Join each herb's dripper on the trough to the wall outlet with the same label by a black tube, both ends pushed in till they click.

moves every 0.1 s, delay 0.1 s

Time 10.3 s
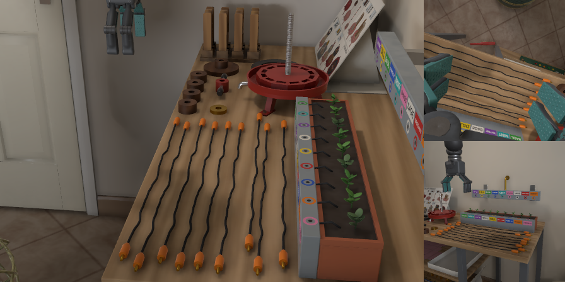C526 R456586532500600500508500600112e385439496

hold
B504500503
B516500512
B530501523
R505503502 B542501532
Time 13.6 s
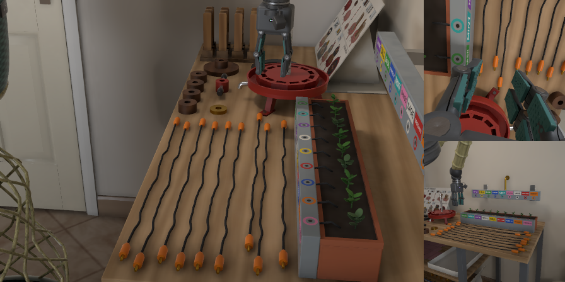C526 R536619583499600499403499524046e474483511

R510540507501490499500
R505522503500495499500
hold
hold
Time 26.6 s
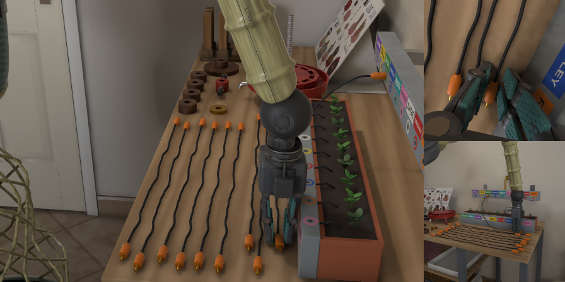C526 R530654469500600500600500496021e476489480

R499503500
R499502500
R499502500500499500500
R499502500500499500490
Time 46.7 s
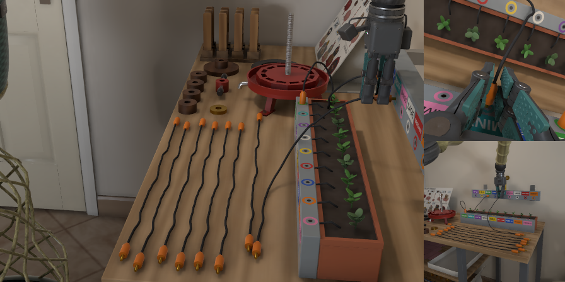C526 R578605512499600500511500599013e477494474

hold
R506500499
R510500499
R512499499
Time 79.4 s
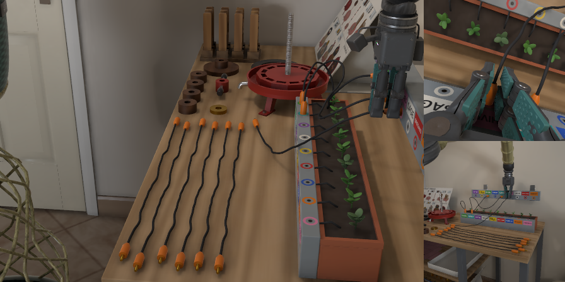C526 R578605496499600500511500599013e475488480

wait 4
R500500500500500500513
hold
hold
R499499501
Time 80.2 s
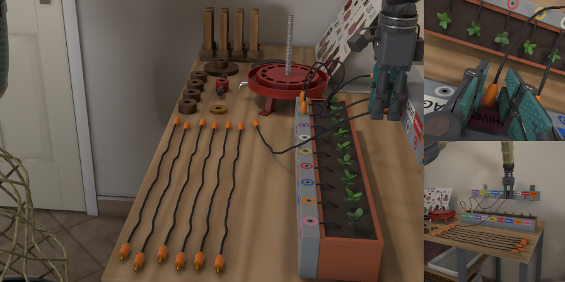C526 R579605495499600500511500599025e475488480

R499496501
R498486501
R495475504500498500500
R488466515500492500500
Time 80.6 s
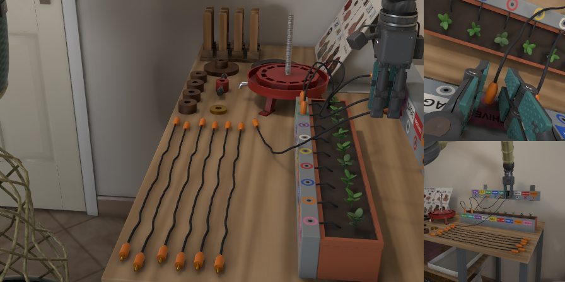C526 R578603496499600500511500599026e475486480

R481466529500485500504
R475481544500477500500
R472499553499472500504
R472507556500470500500e495490511
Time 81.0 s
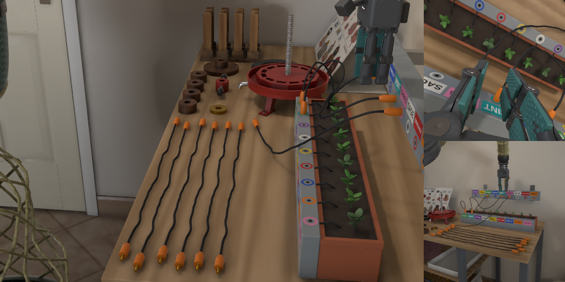C526 R571591507500600500489500599030e469475482

R472507556500470501503e497494510
R471506555500469501500
R470506557501469500503
R471506557501470500500
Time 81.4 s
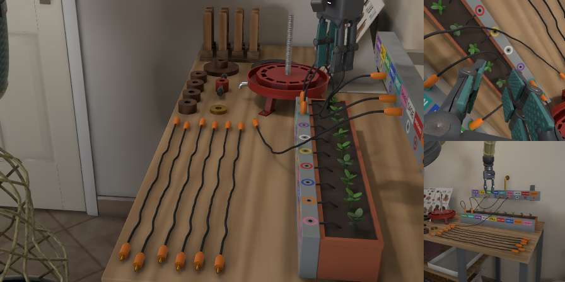C526 R559594531500600499446501584036e467472489

R471507556501470501503
R471507555501469501500
R472508555501470500500e504504516
R472511555501470500500e506508518
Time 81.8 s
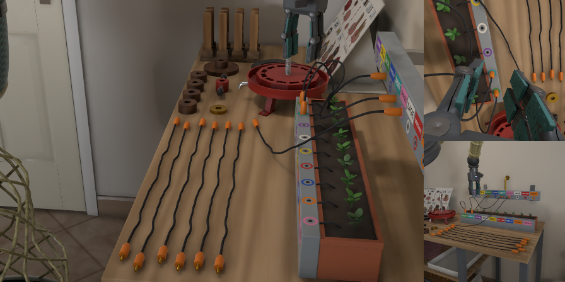C526 R546597556500600499414500551042e467471497

R473517553500471500504e508512521
R477530546500475500500e512519523
R481543537501480500500
R486554526501486501500
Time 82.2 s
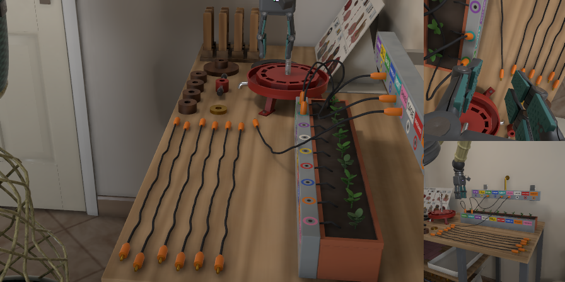C526 R535605578500600499401501511046e470476506

R490556517501491500500
R494550510501494500500
R497537506501497500500
R499520502
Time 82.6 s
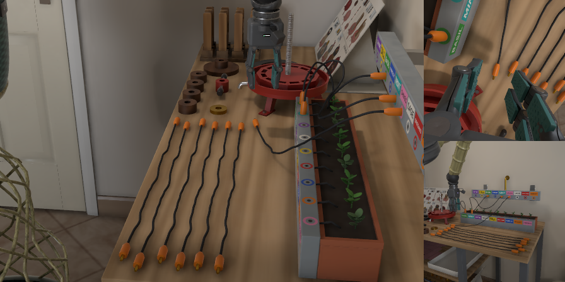C526 R530628587500600500400500495046e477489516

hold
hold
hold
hold
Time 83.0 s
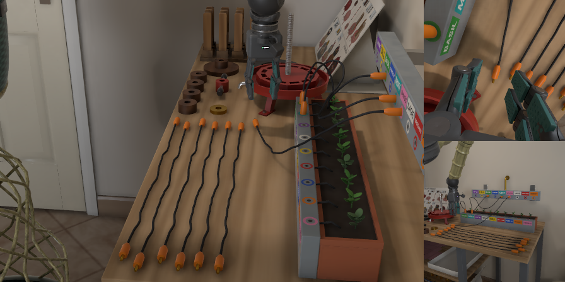C526 R530633588500600500400500494046e478492517

R500503500500500500486
R497516500500499500500
R495531499499499500483e507519507
R495539499
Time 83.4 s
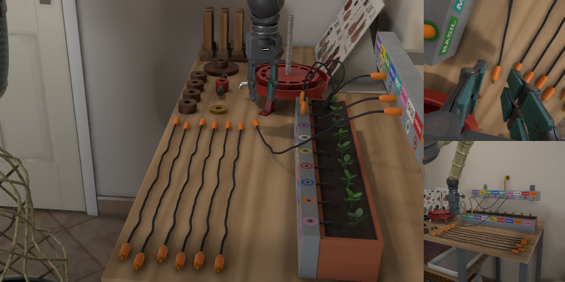C526 R529635588500600500400500493032e479494518

R497538500
R497530500
R499520500
R500513500
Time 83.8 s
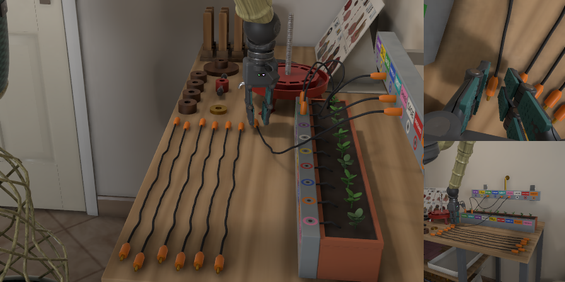C526 R528651587499600499400499493024e482504522

R499509500
R499506500
R500503500
hold
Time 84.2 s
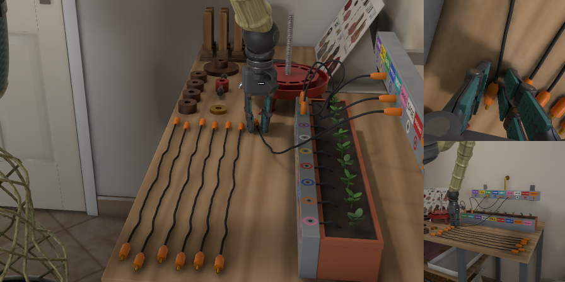C526 R528655587500600500400500493024e483506523

R500503500500499500500
R500503500500499500490
R500503500500500500490
R500502500499500500490
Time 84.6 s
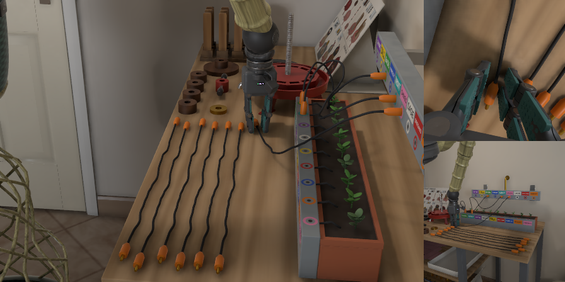C526 R528655587500600500400500492024e483506523

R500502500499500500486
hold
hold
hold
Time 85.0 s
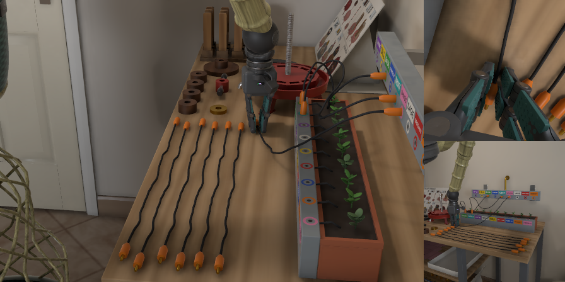C526 R528656587500600500400500493013e483506523

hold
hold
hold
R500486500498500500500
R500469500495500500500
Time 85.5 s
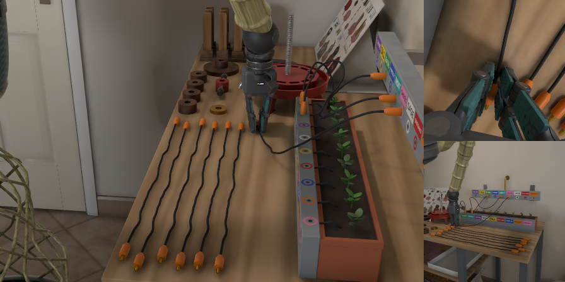C526 R527655587500600500400500493013e483507523

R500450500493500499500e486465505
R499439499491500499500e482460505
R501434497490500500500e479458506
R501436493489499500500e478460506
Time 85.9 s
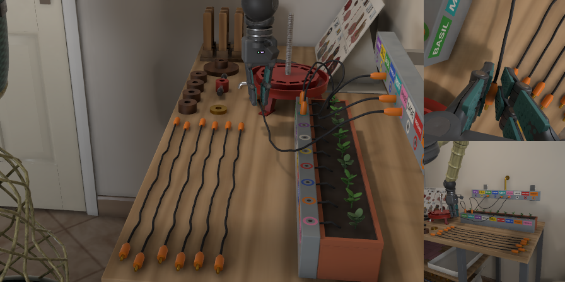C526 R528633587502599489400501492014e477493525

R501439483487498499500e478462505
R501444472485497499500e477464504
R503453458483495499500e478467502
R504465447482493498500e480472500
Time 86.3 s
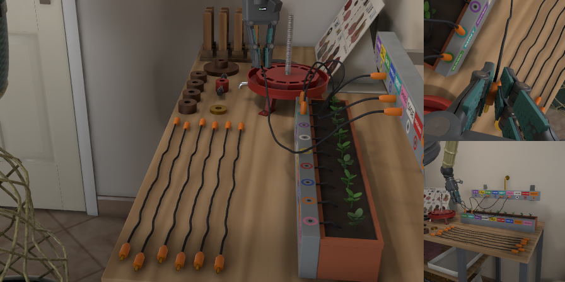C526 R528608578504596471401501489013e467476527

R504478440482492497500e483477500
R504486436483492497500
R504490435483492497500
R504492435484491496500
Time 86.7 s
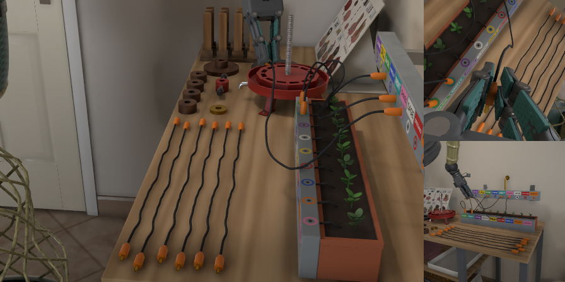C526 R530600552512585449403500477013e460465526

R504493435484491495500e487488506
R504493435484492495500e489490506
R504493434484492495500e490492511
R504492435484491494500e490494515
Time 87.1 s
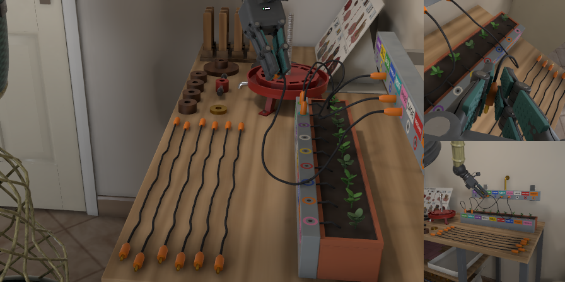C526 R532597524525571434406500465013e455460528

R504492436485491493500e492498517
R503492435485491493500e495502518
R503493436485491493500e500506518
R504493436486491492500e508508500
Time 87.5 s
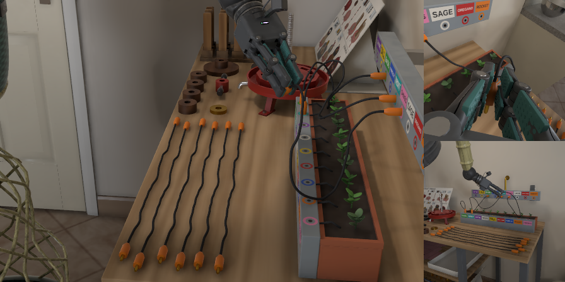C526 R533594496540552425412500453013e451458534

R504493436486492491500e514509483
R504496435486491491500e518515482
R504506439486491490500e526527490
R505516447486491490500e534540492
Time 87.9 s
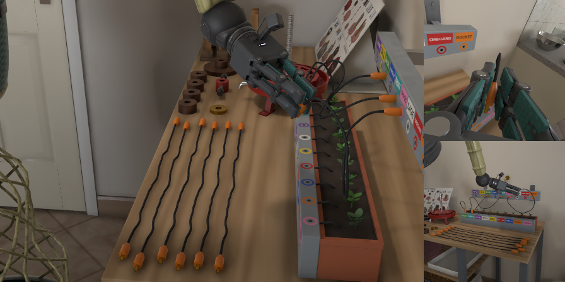C526 R535591468555530422418500442013e456462530

R505530462488491491500e539552494
R505542475490492491500e540561497
R504550488492493492500e537567500
R504553497493494494500e532568502
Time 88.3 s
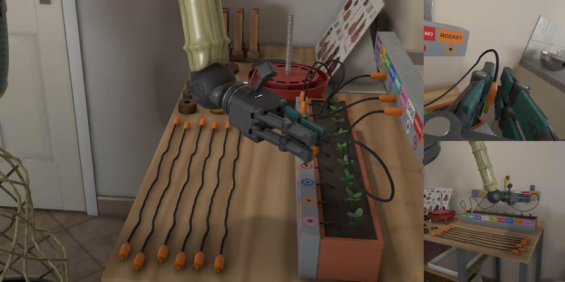C526 R537605454567510426426500433013e472482527

R503546501494496495500e524559503
R502536502496497496500e516545503
R501520501e508525501
R500506500e503508499
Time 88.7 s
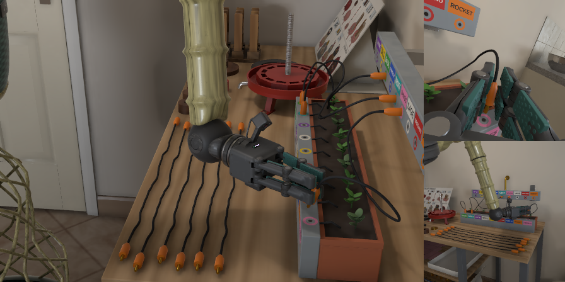C526 R539623454571500430430500429013e482507528

hold
hold
hold
hold
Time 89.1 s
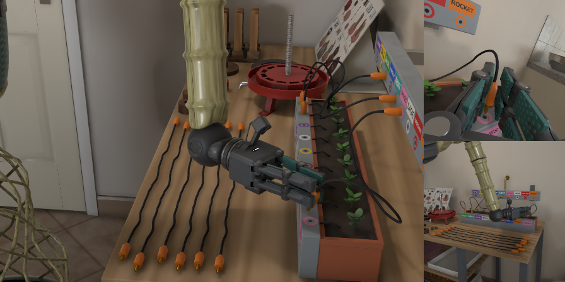C526 R539624454571500430430500429013e483509528

R498505500
R497510500
R498510500500499500500
R500507500
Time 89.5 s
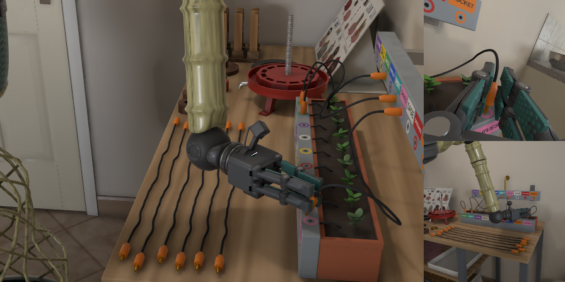C526 R538627453571500430430500429013e483511528

R500506500
R499507500
hold
R500508500
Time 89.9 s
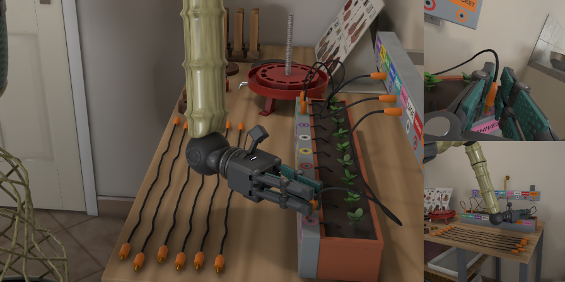C526 R538628453572498430430500428013e484514528

hold
hold
R501502499
R501498498
R501497498
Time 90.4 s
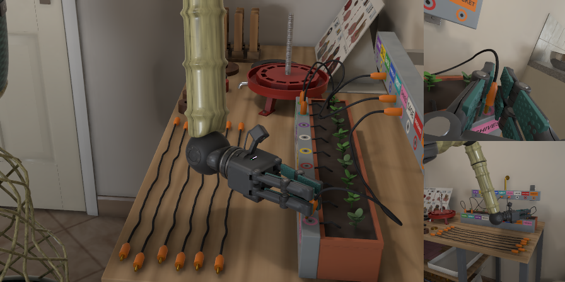C526 R539627453572500430430500428013e484514528

hold
hold
hold
R501500500
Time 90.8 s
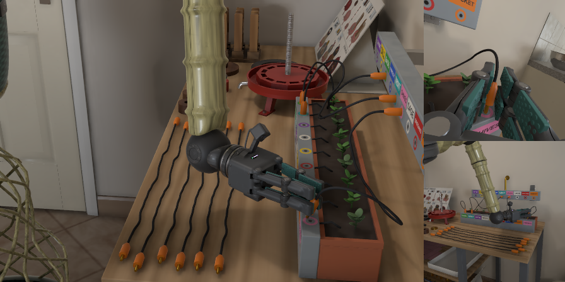C526 R539627453572500430430500428013e484512528

R501501501500501500500
R500502501
R500503501e501503497
R500505500e502504496
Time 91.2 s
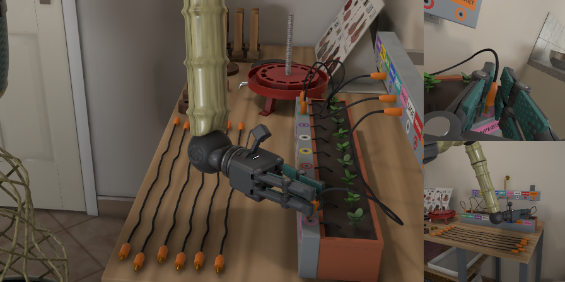C526 R539627453571500430430500429013e484513528

R500507500e502506497
R500508500500500501500
hold
hold
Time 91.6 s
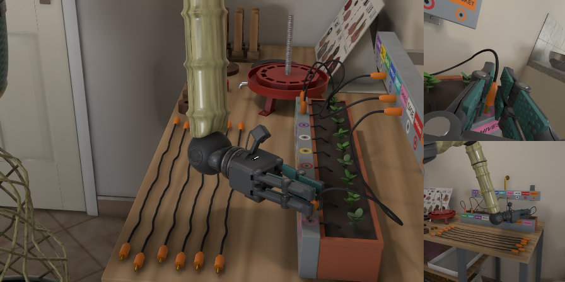C526 R539628453571499430430500429013e484514527

R497489500500500501500
R494469501500500500500
R491447502e483452505
R487437504e477442505
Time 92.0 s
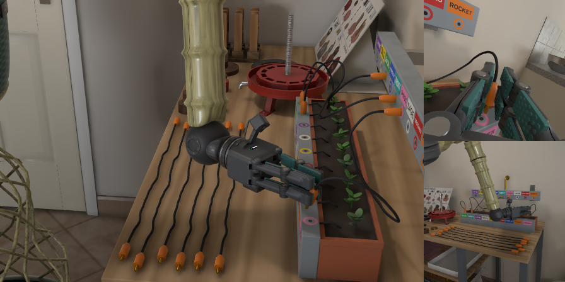C526 R538619453571499430430500429013e482508529

R487439509501502501500e471439509
R489448517503503504500e465440512
R492466534508506508500e462443514
R494483551513508512500e462450514
